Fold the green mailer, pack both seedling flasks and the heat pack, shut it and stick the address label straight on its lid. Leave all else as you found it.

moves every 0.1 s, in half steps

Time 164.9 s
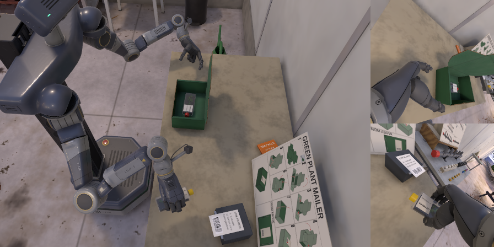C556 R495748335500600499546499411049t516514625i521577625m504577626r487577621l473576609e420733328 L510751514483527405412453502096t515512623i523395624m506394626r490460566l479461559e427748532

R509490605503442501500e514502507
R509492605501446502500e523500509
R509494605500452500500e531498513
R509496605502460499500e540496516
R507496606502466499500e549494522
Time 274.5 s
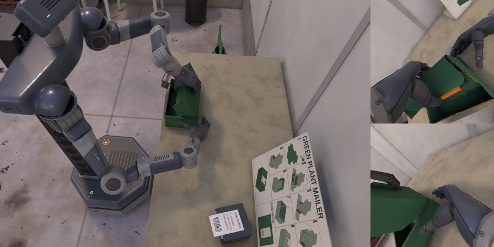C556 R512759427459532586591519536096t515490624i521604625m504605625r488604622l472603603e434744350 L503737454495598518401493508067t514492624i521410625m504410625r488413622l472414609e472699524

L491510501499500496500m501503500
hold
Li500505501r500501500
Lt501499500i500504501m500501500
R496494501501502497500t500503501i500494501m500495500r500497500l500497502 Lt501501500i500503500
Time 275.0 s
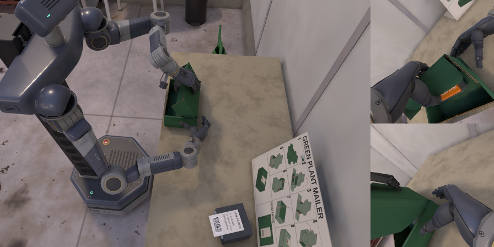C556 R512759427459532586591519536096t515490624i521604625m504604625r488604622l472603603e434744350 L503737454496598518400495508064t514490624i521411625m504411625r488414621l472414609e472699525

R487472499499504477500t500511501i500485501m500487500r500489500l500491504 Li500502500m500500501
R480446499497506456500t500513500m500487500r500489500l500491504 Lt501501500
R476434497497508446500t500510499i500497499m500495500r500490499l500493503
R474434498498508443500t500502499i500499499m500496500r500496500e454522500 Lt501500501m500501500r500499500
R476434497496508445500t500502500i500497500r500498500
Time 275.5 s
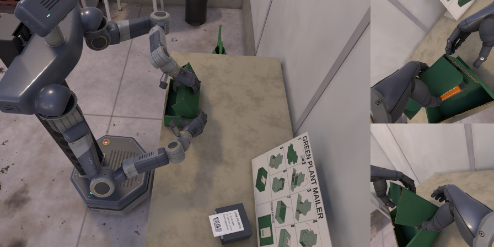C556 R508745426483547587593479530073t515503624i521590625m504591625r488591622l472592608e424750349 L502737454496598518401494508069t514494624i521410625m504410626r487413621l472414609e472699525

R477438499497506449500t500506500i500495500m500496500r500496500l500493501
R485462506497498468500t500507500i500493500m500495500 Lt502494500i500505500m500502499
R493488512495492489500t500506500m500495500r500495500 Lt502491500i500506501m500503500
R497500514493490500500m500495500r500495500 Lt501492500m500503500r500501500
R497500514493488500500t500507500i500496500m500499500 Lt501494500m500503500
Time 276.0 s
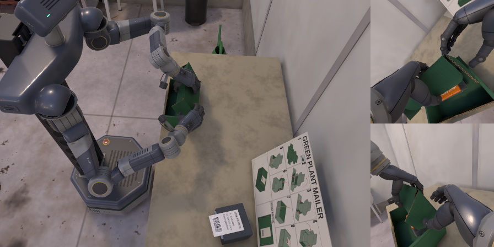C556 R506739428489554583586463535057t515511624i521583625m504584625r488584622l472585609e421751349 L502738454496598518401494508066t515491625i521410625m504411625r487413621l472414609e472699525

R496500515493488500500t500501500i500499500m500498500
R496500512494490499500t500502500i500497500m500496500r500496500l500497500 Lm500503500r500501500
R496500512497494499500t500503500m500498500r500497500
R497500509498498501500t501512499i500493500m500497500 Lt501496500m500502500
R495500506500502500500t500503500i500498500m500499500 Lt500497500i501504500m500501500
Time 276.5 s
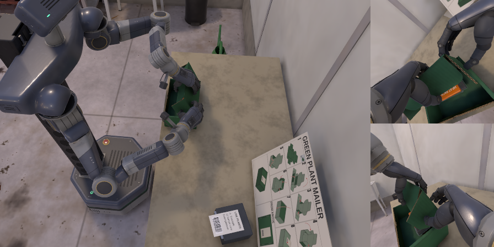C556 R505739431484557580584465542044t515520624i521577625m504580625r488580622l472582609e426748348 L502738454496598518400495508066t515491625i521411625m504411625r487413621l472414609e472699525

R495500503504506499500t500497500i500501500m500498500 Lt500499500
R495500503506506501500t499493501m500499500 Li500503500
R496500505504506499500 Lt501500500
Rt500496500 Lt500499500
R498500501501502502500 Lt501497500i500504501m500502500
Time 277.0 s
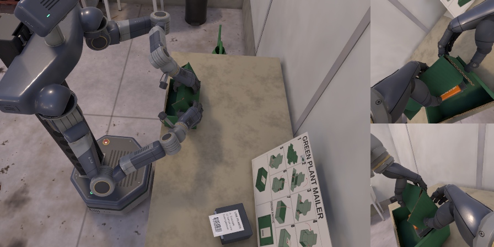C556 R505739432488554583585463537052t514512624i521579625m504579625r488580622l472582609e423751350 L502738454496598518400494508068t515493624i521410625m504410625r487413621l472414609e472699525

Rt501500500 Lt501494500i501505501
Rt501502500 Lt501493500i501506500m500503500
hold
Rt500502500 L496508501i500505500
Rt500502500 L494512502t500496500m500502500r500501500
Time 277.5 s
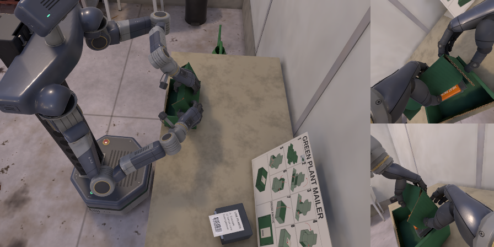C556 R505739432487554583586464536051t515513624i521579625m504579625r488580622l472582609e423751350 L502738454496598518400495508065t515491624i521411625m504411625r487414621l472414609e472699525

Rt500502500 L491514501t500498500i500504501m500501500
Rt500502500 L491516501t500499500i500503501
L492516503t500501500m500501500r500500501
Li500504500
Lt500497500i500507500m501503500
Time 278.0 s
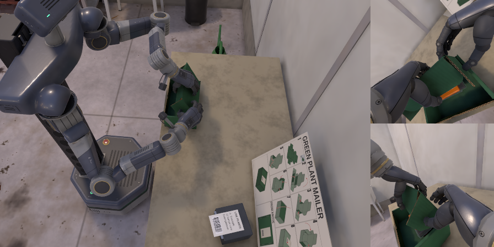C556 R505739432487554583586464536050t515514624i521579625m504579625r488580622l472582609e423751350 L502740454497598518400495508070t515494624i521409625m504410625r487413622l472414609e472700525

Rt501502500 L496506501t500492500i500508500r500500499
R497498502501500497500t501501500i500501500m500501500 Lt500494500i500505500m500502500
R494502502500500493500 L494504502t500499500i500501500m500501500r500499500
R488506501498500487500 L492504503499502503500t500502500i500499500m500499500l500499500
R487506502499500484500 L492502503
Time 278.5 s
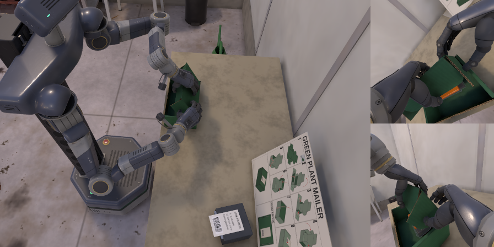C556 R504740432491555583583458537050t515515624i521580625m504580625r488580622l472582609e421752351 L501740454497598517401495509073t515495624i520407624m504409624r487411622l472414609e471701525

R487506502499502484500t500499500 L492502503501502502500
R489506502499502484500e481510508 Lt499500500i500501500m500500501r500500501l500499500
R489506502499500484500 L494504502t500499500
R489506502498500487500 L492504503i500502501m500501500
R489506502498500489500 L491504504t499498500m500502500r500501500
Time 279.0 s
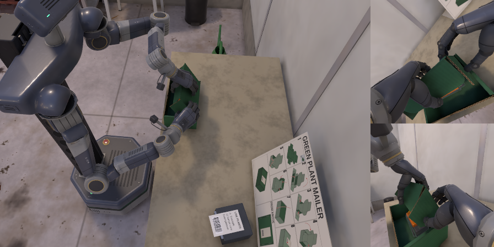C556 R502742432500557582577448536051t515514624i521581625m504580625r488580622l472582609e415755354 L500740455497598518401495510077t515498624i520405625m504407625r487410623l472412609e471701526

R491506501498500489500 L491504504t499497500
R492504503500498490500i500498501 L492504503t499496500i500503501
R494502502501498494500 L494504502t500495500i501505501r500498499l500499500
R496502501499500498500 Lt501491501i500507501r500499499
R498500501i500497500
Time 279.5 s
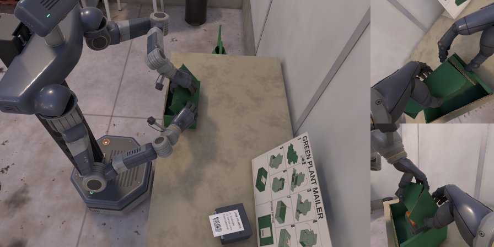C556 R501743432503557582574444537052t515514624i521581626m504580625r488580622l472582609e413757356 L499740455497598518401495510074t515495624i521406625m504407625r487409622l472411609e471701526

Lm500503501
Lt500495500i500507501m500504500r500501500
hold
R497500499t500496500i500502499m500504500r500504500l500504500 Li500506501
R498498494501502502500t500490500i499508499m500508500r500509500l501506500 Lm500502500r500501500
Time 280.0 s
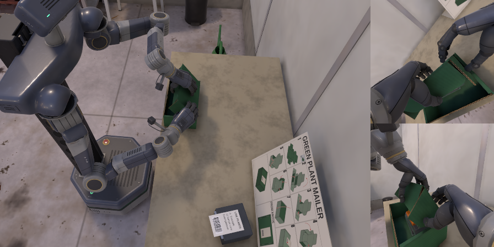C556 R501743432503557582574444537055t515512624i521581625m504582625r488582622l472585609e413757356 L499741455497598518401495510072t515494625i520406625m504408625r487410622l472411609e471701526

R500496486505504504500t500491500i499509499 L494502502500500500500t500497500i500505500m500501500
R500494483505504504500t500495500i500506500 L494504502t500499500i500504500
R500494483505504507500t500498500i500503500m500503500r500503500l500502500 L494504502m500501500
R504496485505502511500t500491500i500510500m500511500r500510500l500508497 Lt501500500i500503500
R508502487505502518500t500485499i500515500m500516500r500516500l500512495 L496504501500500500500t501500500
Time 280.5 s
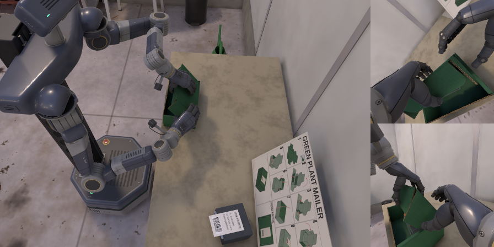C556 R502742428501553585579448532082t515499625i521596625m504595625r488596622l473593608e412757356 L498741455498598517401496510074t515495624i520406625m504407625r487411622l472411609e471702526

R516514492504500534500l499511495 L494504502i500503501m500501500
R521522495504498548500l499509496e546470464 Lt501500500
R524526496503496554500r500501500 L497504502
R524528496503496554500 L494504502500500500500t501495500i500506500m500503500
R525526498504498555500 Lt501491500i500507500r500501500
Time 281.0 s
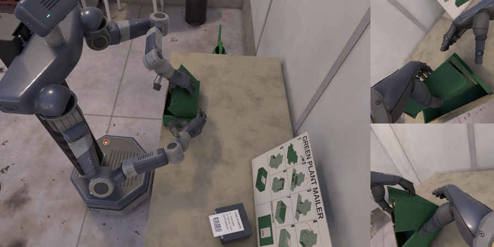C556 R507748427476545586594488533096t515489623i521603625m504604625r488605622l472602604e423750349 L497741455499599517401498510075t515497624i520406625m504407625r487411622l472411609e470702527

R522528497503498554500 L494504502i500507501
R519526496503498547500 L494504502503500501500t500493500
R513524498503498539500e537476497 L494504502502500499500t500497501i500504501
R501520502501498523500e518488498 L494506502t500500501i500502500m500501500
R489518505e498502501 L492508503499500498500t500502500i500500499m500499500r500499500l500499500
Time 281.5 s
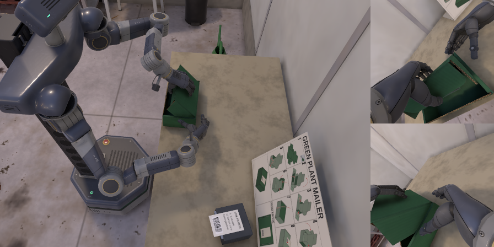C556 R510755426460531586592520535096t515489623i521603625m504604625r488605622l472602604e433744348 L497742455501599517400500510074t515495625i520405625m504407625r487411622l472411609e470703527

R483516507 L489508502499500496500
R483516507 L489508502501500494500t500496500i501505501m500502501r500502500
R486516507 L491508501501500494500t500492501i501508502m500504501r500501500
R487514506 L491510501500500493500i500508502e499496506
R491508504 L489510502500500493500r500501500e498500504
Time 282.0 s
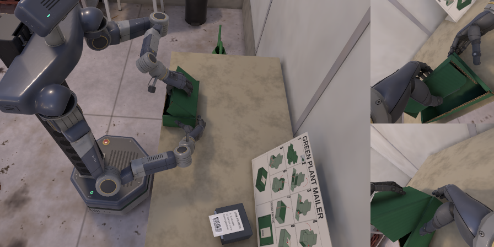C556 R507759428461532586592519535096t515489623i521603625m504604625r488605622l472602604e429747349 L495743455509598516401508510074t516494625i521405625m504406625r487411621l472410609e470703528

L489510502501500494500m501504500e498508501
L491512501499500496500t499496500i500507501e498506504
L491512501498500494500r500501500
L491512501500500493500m500503500
L491512501501500494500t500496500
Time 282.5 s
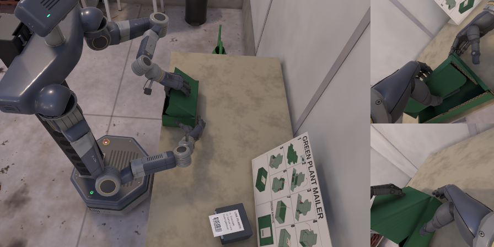C556 R506759428461532586592519535096t515489623i521603625m504604625r488605622l472602604e429747349 L493746455517597515402516510072t515493625i520406625m504407625r487412621l472410609e469704528

Lr500501500
hold
hold
L498506501r500501500
L499508503501500502500
L501510502
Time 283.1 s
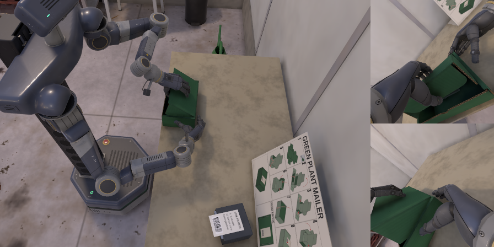C556 R506759428461532586592519535096t515489623i521603625m504604625r488605622l472602604e429747349 L493746455519597515402517510072t515494625i520406625m504407625r487413621l472410609e469705528

L501510502t500497500i500505501m500502500
L499510503t500499500i500501500m500501500
L497512502t500499500i500499500m500499500
L497514502t500499500m500500501
L497512502i500501500m500501500
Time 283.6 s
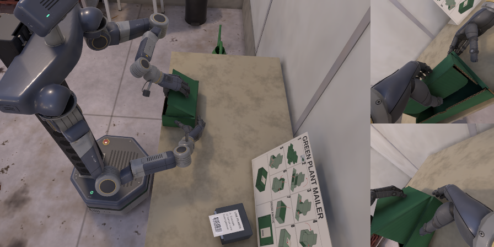C556 R506759428461532586592519535096t515489623i521603625m504604625r488605622l472602604e429747349 L493748455519597515402517510076t515496625i520404625m503406625r487413621l472410609e469705528

L497512502t500501500i501502501m501501501r500499500l501498499
L497512502t500496500i501505501m501503500l501499500
Lt500493500i501506501
hold
hold
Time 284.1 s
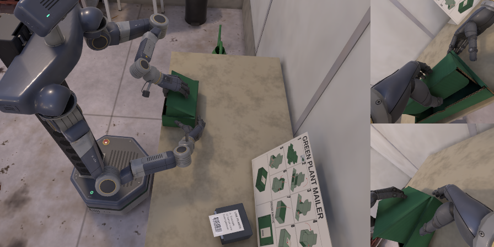C556 R506759428461532586592519535096t515489623i521603625m504604625r488605622l472602604e429747349 L492749456519597515402518510076t516496625i520405625m504406625r487412621l473409609e469706528

Lr500501500
hold
R498498497 L498506501499500506500t500496500i500504500
R503494479 L499508503492500510500t500499500i500501500m500501500r500499500
R506486459 L501508504486502515500t500501500i500499500m500499500l500499500
R502478450 L501508504484502516500t500502500i500498500m500498500r500497500l500498499
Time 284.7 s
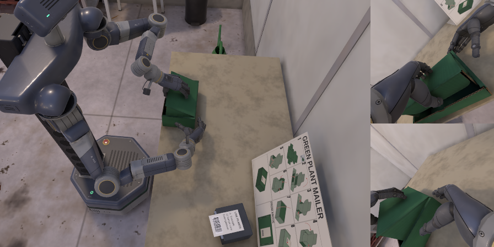C556 R507758423461532586592519535096t515489623i521603625m504604625r488605622l472602604e428746348 L492749456515598509401514509078t516498625i520404625m503404624r487412621l473409609e466708532

R495470450 L499510506485502517500t500499500i500500501m500500501r500499500l500499500
R484458448e485488471 L499508506487502516500t500499500i500499500m500500501r500498500l500498499
R474448445e479486466 L498508504492502513500t500504501i500494500m501495501r500493500l500492497
R471442443e476486468 L497510502497500509500t500511499i501490499m501491501r500483500l500489495
R472446449e479488473 L496510501t500511497i501492498m501490501r500486500l499489495
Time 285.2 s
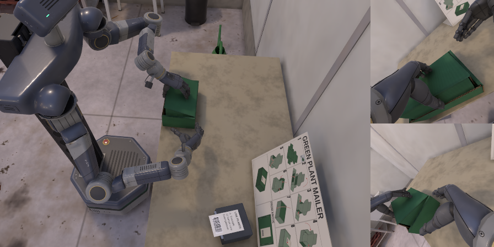C556 R502746409461532586592519534096t515489623i521603625m504604625r488605622l472602604e423744340 L491750456506600500401506510096t515508624i520395624m504396625r487401622l473402606e461710537

R483466468 L496508501500500507500t500509497i501497499m501493501
R493488490 L494506502500500507500t499503499i501500500r500498500
L492506503500500507500t499499500m500500501
L489508502t500497501m500502500
L489508502502500506500i500502501m500504501e502494499
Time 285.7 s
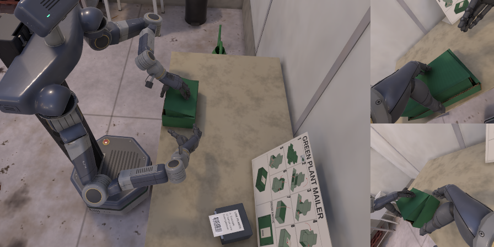C556 R500742405461532586592519535096t515489623i521603625m504604625r488605622l472602604e422743338 L490750456503600499401503509096t515513622i521393623m504387625r487393622l472397603e460711537

L489508502502500506500m500506501
L491508501502500506500i500502501m500507501
L493512500500500507500i500503501m499508501
L494514502500500507500m499509501
L494514502501502509500m500510501
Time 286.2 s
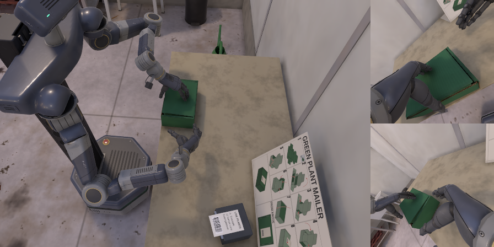C556 R500742405461532586592519535096t515489623i521603625m504604625r488605622l472602604e422742338 L488752456500600499400500509096t515512623i521395624m504389624r487393622l472397603e460711537

L497514502i500499500
L497514502m500509502
L497516502m500508502
L496518501m500509503
hold
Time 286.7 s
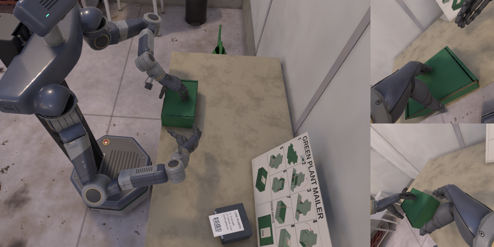C556 R500742405461532586592519535096t515489623i521603625m504604625r488605622l472602604e422742338 L488753456501600500401501510096t515512623i521395625m504392624r487393622l472397603e460712538

hold
hold
Lm501510503
Lm501510504
hold
hold
L497518502m501510503
hold
Lm501510503
hold
Lm501510503
hold
Lm501511503
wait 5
Lm501511502
hold
hold
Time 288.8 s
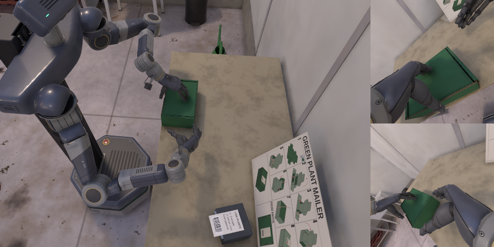C556 R500742405461532586592519535096t515489623i521603625m504604625r488605622l472602604e422742338 L488753456502600500401502510096t515512623i521395625m504394625r487393622l472397603e460712538

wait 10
Lm500510503
hold
L498522501499500503500
L506526501499500496500
L508528502499500491500m501509502
L513528501499500491500m501506502
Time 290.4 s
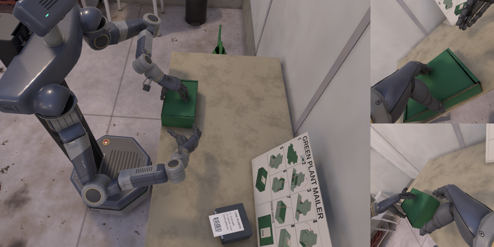C556 R500742405461532586592519535096t515489623i521603625m504604625r488605622l472602604e422742338 L490754456511599498401512510096t515512623i521395625m504399626r487393622l472397603e459713538

R500500500 L523524501501500497500m501503501e498502501
L534522501m501500502e504494499
L540520499t500497501m501498501
L540516499t500494502m501496502
L526500502t500493502m501494501
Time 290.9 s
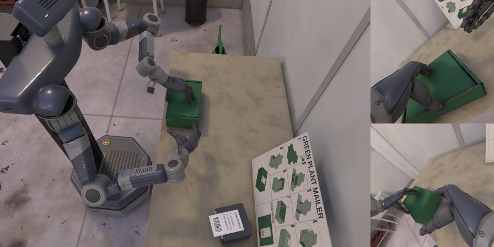C556 R500742404461532586592519535096t515489623i521603625m504604625r488605622l472602604e422742338 L497755455516599498402516510096t515516622i521395625m504401626r487393622l472397603e460713537

L509480506m500493501
L503458512t499496501m500494500
L503446522499504503500m499497499e491466523
L510454532496520498500t500501500e457470554
L517468539493538493500t500502500m499500499e421476576
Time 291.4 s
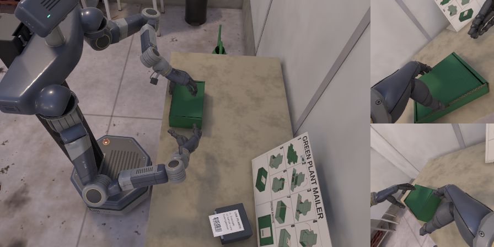C556 R500742404461532586592519535096t515489623i521603625m504604625r488605622l472602604e422742338 L499746458513599498402513513096t515509623i521395625m504393626r487393622l472397603e456707543

L522476546492550491500t500502499e400482578
L523480545490554490500t500501500e399478569
L524480542489550488500
L521482539490546490500
L520482537490542490500
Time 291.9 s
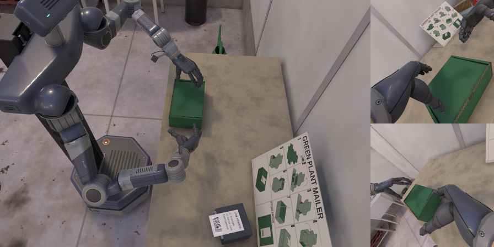C556 R500742405461532586592519535096t515489623i521603625m504604625r488605622l472602604e422742338 L506740470517597482421524556096t515512623i521395625m504393625r487393622l472397603e433699560

L523484537492540488500e468512510
L522484536493540490500e482566495
L520484537492546491500e499586481
L523482540490552490500
L524480542489556488500
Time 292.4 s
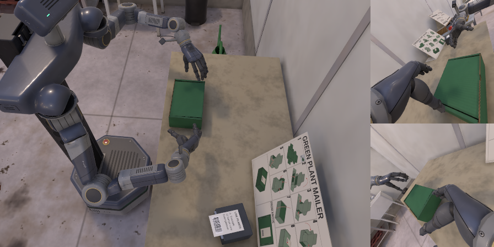C556 R500742405461532586592519535096t515489623i521603625m504604625r488605622l472602604e422742338 L513735480515593467452536580096t515512623i521395625m504393625r487393622l472397603e430712558

L525480541489556488500
L516484528494538492500
hold
hold
L496500498500500500500
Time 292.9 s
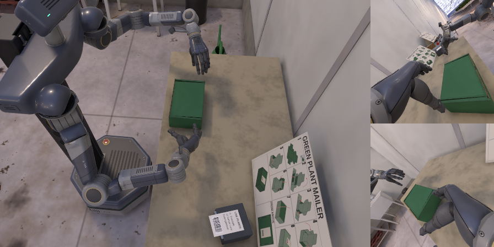C556 R500742405461532586592519535096t515489623i521603625m504604625r488605622l472602604e422742338 L516732485510591459478542588096t515512623i521395625m504393625r487393622l472397603e437715553

hold
hold
Lt511493502i501494498m500499500
Lt543468499i502482491m500488498r500494498l499498499
Lt559438483i504470481m500473492r499485495l497496498
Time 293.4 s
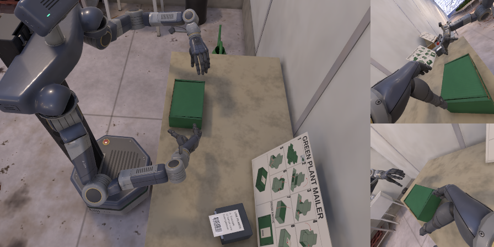C556 R500742405461532586592519535096t515489623i521603625m504604625r488605622l472602604e422742338 L516732485510590459478543588096t533502625i522389622m504389625r487392621l472396603e438715553

Lt543417463i504471479m501464483r497473485l493489492
Lt498417454i504478481m501473484r496472481l490484486
Lt478445468i502488488m501486489r497481485
Lt485479487i501496496m500493493r498493494l495492491
Lt493497500i498503503m500499499l498497496
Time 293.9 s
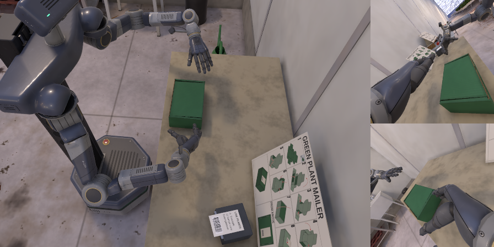C556 R500742405461532586592519535096t515489623i521603625m504604625r488605622l472602604e422742338 L516732485510591459478543588029t561399576i526360602m505351606r483358601l461380589e438715553

Lt497511509i492531521m499526516r500517512l499502501
Lt490524512i491565527m499580513r503563518l503531515
Lt480537508i494574517m501598474r507593487l512568502
Lt468543495i498554503m503568454r507575453l515572471
Lt476530493i500525497r505533451l509543457
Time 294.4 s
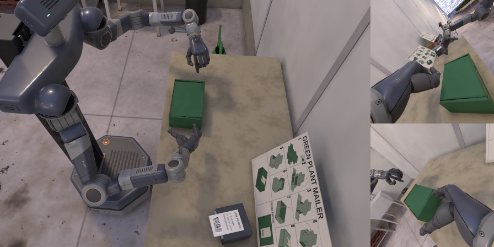C556 R500742405461532586592519535096t515489623i521603625m504604625r488605622l472602604e422742338 L516732485510591459478543588000t537437587i516440628m505453590r489455592l472451591e438715553

Lt485518494l506511472
Lt494506497m500501494r500500492l503501491
R498498497t500505501i500499500m500497500r500498500l500498501 Lt498502498i500503499l501500495
R492488467492508484500t500514501i500490500m500489500r500490500l500491504 Lt499502499i501505498l501499496
R488478429478518464500t500514501i500490500m500488500r500489500l500490505
